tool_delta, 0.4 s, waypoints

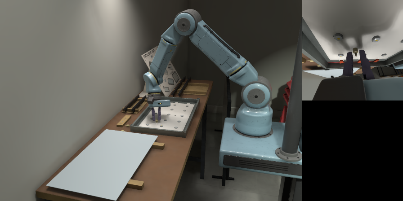R 1 553 1225, 2 93 -37, 100 0 4, 16. Base. Camera 583, -1 35 94, 100 3 0

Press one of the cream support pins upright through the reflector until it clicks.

R497504496500543500500 B500500500
